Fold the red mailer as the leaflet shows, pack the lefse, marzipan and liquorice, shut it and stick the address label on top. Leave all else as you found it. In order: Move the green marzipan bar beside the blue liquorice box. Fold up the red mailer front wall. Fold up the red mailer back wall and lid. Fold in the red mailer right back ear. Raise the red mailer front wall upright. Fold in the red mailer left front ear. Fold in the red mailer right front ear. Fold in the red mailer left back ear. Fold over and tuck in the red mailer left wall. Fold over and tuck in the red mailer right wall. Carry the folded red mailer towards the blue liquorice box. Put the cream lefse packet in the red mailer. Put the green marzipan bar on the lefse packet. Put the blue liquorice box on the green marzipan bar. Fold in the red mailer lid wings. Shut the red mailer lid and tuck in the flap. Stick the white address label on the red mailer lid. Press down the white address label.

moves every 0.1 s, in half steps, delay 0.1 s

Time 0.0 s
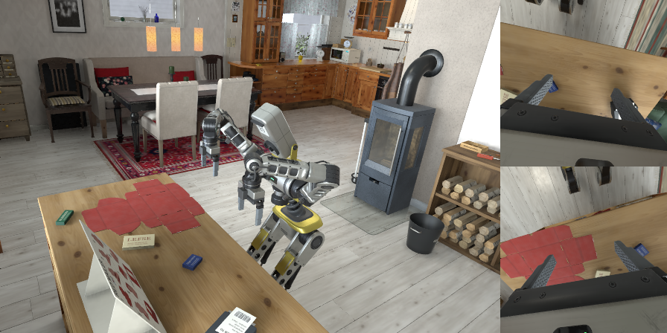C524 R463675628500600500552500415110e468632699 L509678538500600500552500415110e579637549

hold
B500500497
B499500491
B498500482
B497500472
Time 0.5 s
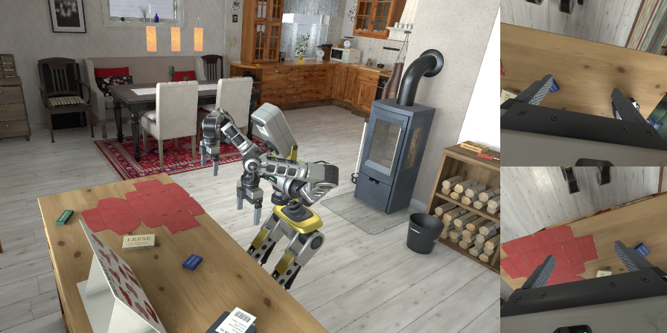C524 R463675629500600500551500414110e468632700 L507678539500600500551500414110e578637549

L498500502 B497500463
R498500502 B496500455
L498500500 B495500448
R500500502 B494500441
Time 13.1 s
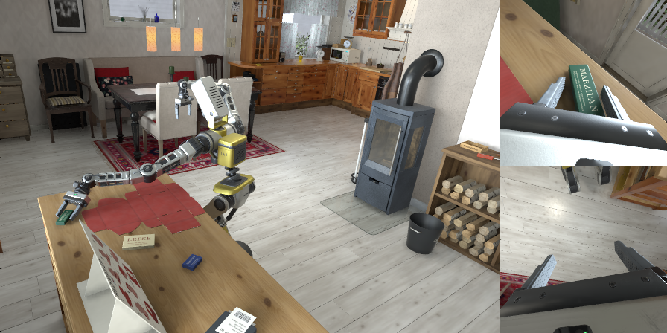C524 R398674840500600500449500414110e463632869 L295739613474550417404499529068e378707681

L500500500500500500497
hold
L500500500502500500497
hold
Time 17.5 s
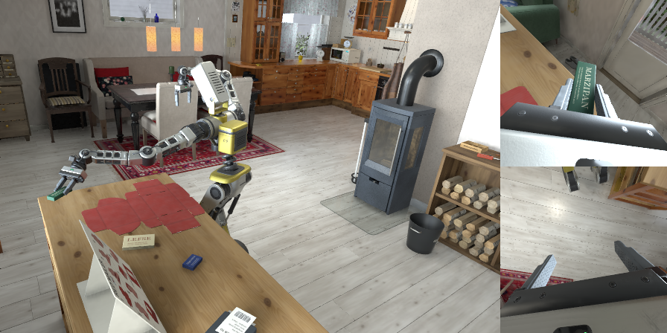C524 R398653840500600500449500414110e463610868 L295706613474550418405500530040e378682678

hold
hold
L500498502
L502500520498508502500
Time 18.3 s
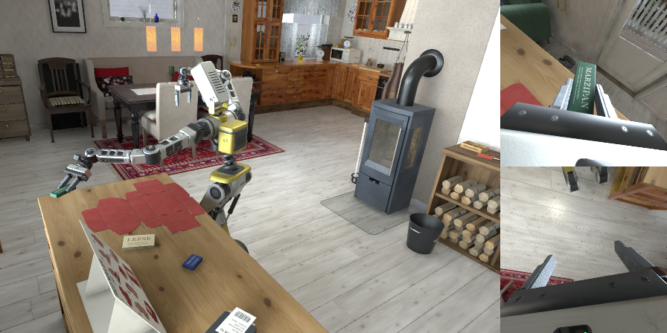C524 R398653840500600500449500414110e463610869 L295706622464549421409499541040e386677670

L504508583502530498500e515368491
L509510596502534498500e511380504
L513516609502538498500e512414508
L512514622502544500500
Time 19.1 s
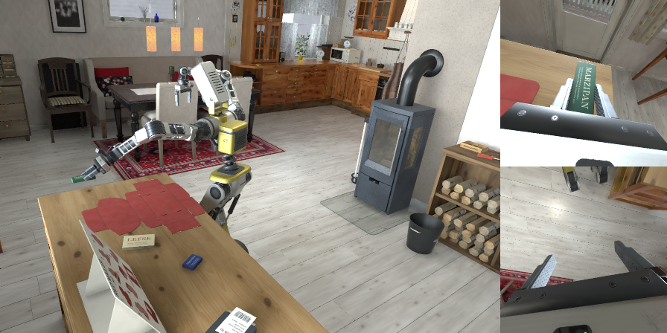C524 R398653840500600500449500414110e463610869 L300712669427550453446500584040e392643668

L511510639500548502500
L513512640500550502500
L515510640500550500500
L517512637500550500500
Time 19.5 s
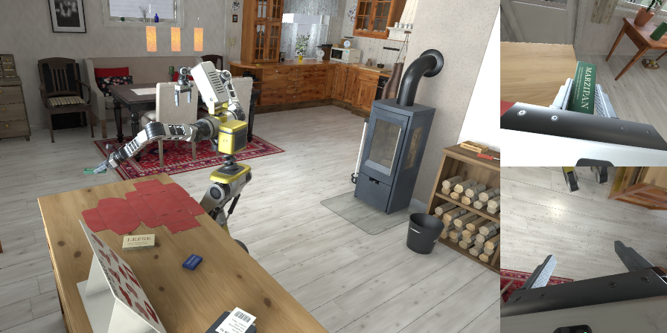C524 R398653840500600500449500414110e463610869 L303714698415550482480500598040e392644668

L517512637500548500500
L519512637502548500500
L514508601502536500500
L507502546500518502500
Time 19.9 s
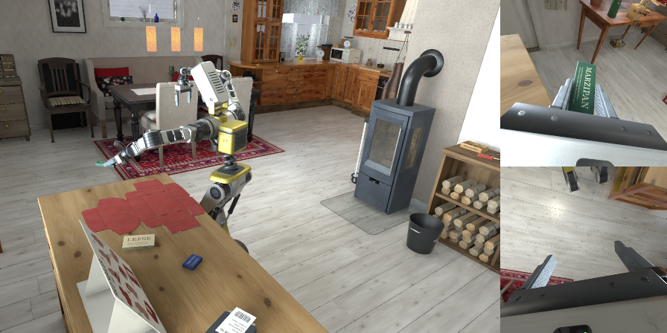C524 R398653840500600500449500414110e463610869 L307717727415550513515499599040e390655667

hold
hold
hold
hold
B498500501
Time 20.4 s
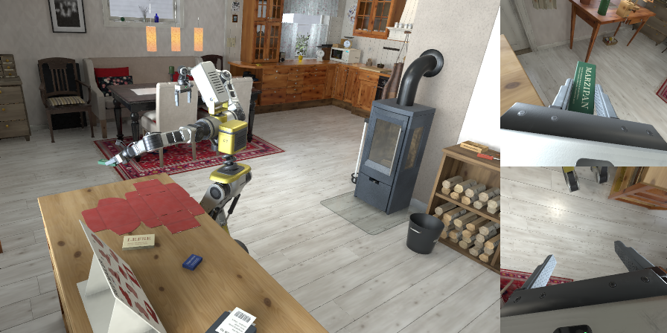C524 R398653840500600500449500414110e463610869 L307717730415550517519500598040e389658667

B491500506
B479500516
L502498500 B465499527
R503498495 L504498497 B453498536
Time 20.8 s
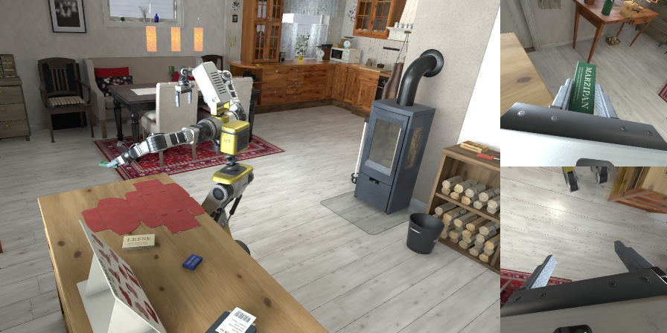C524 R400653835500600500452500412110e464610866 L313717722414550514516500599040e395658663

L503498495 B444498543
B440498546
B439498547
B442497545
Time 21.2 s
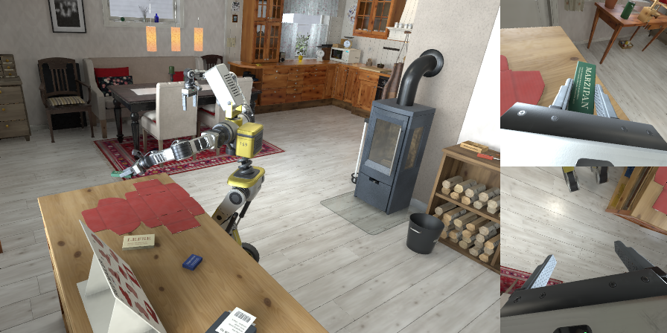C524 R414653814500600500463500407110e473610854 L343717691413550503503500600040e429658644

L500498502500498500500 B449498540
B458498533
B470499523
L496502503 B484500512
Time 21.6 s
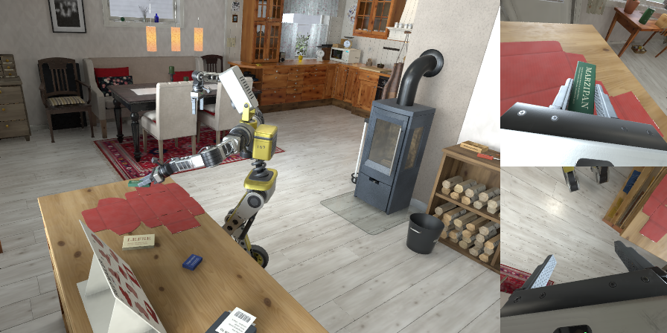C524 R429653797500600500474500403110e482610843 L371717667413549492491499600040e465658629

B497500506
R496502503 B504500510
B508500520
B510500532
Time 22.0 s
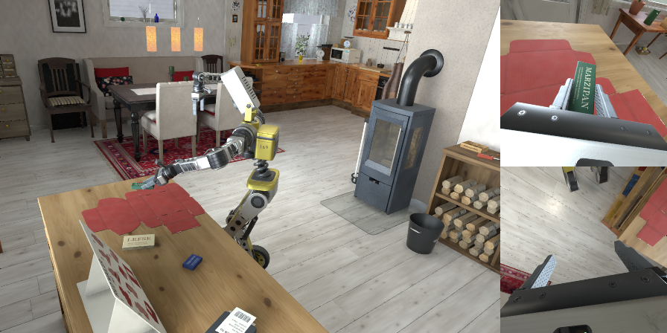C524 R428653795500600500477500403110e483610842 L375717662414550489487500599040e472659627

B512501543
R498500498 L500500498 B514501552
L502500498 B516501560
R500500498 B518501567
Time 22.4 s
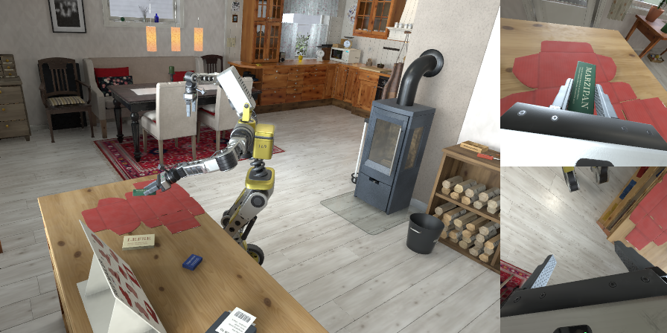C524 R418653782500600500491500400110e467610837 L383717644416550478474500597040e482658623

B520501572
L500500498 B522502576
B522502578
R500500498 B522502579
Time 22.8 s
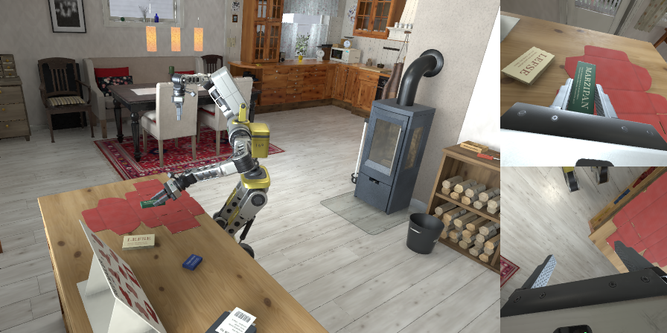C524 R404653760500600500513500401110e441610825 L401717618423550460454500589040e502658619

B522501578
B522501576
B520501572
B518502566
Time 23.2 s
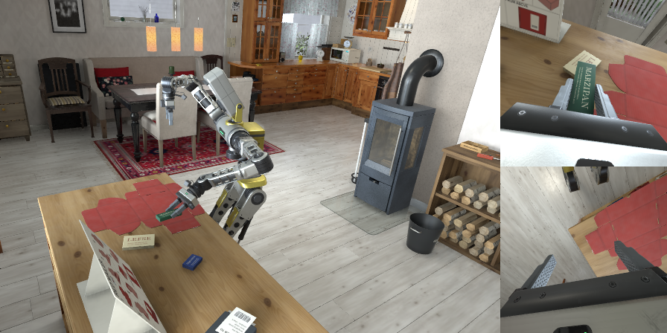C524 R395653734500600500536500407110e415610806 L425717595434550443434500575040e523658620

B517501559
R500500502 B515501551
B512500541
L498498502 B508500531
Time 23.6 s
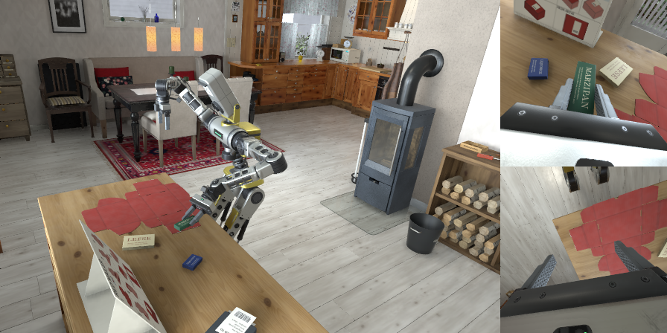C524 R392653714500600500551500414110e399610787 L446717582445550433422500563040e539658624

B505500520
B503500509
R498500502 L498500500
hold
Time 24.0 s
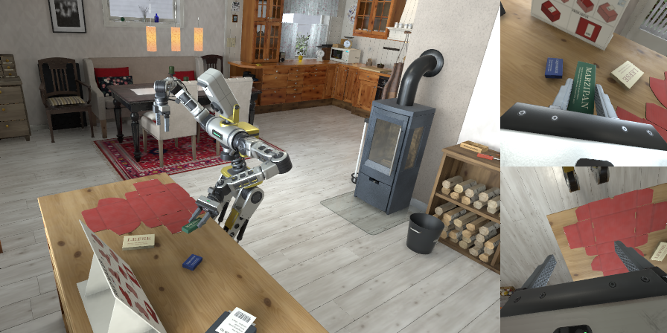C524 R392653708500600500555500417110e394610779 L452717579449550430419500559040e545658626

hold
hold
hold
hold
R522538496500524500484 L500534502
